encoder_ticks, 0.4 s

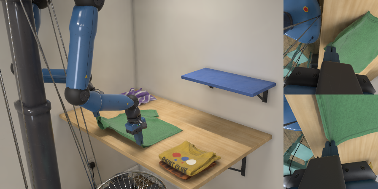R joints -6 -22 95 -3 -63 -83, 305 -204 42, 17 -3 -99, 99 0 17, 3. L joints -34 -28 112 -2 -73 125, 261 101 114, 17 -8 -98, 98 1 17, 2. Torso joints 839. Base. Camera -615 -1298 815, 61 71 -34, 75 -66 -4
1983,1794,3126,2012,1331,1103,3,1658,1726,3319,2026,1223,3468,2,839,0,0,2048

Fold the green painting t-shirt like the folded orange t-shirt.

1983,1797,3127,2012,1326,1103,0,1666,1733,3319,2028,1212,3462,0,839,0,0,2048
